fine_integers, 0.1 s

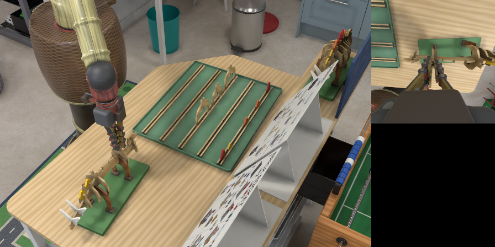R 636 -263 174, 0 1 -100, 36 -93 -1, 5. Base. Camera 1472 -710 1171, -53 47 -71, 69 72 -3
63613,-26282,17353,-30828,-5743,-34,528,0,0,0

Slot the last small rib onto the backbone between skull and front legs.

63536,-26065,16889,-30852,-5758,-53,0,2,16,1
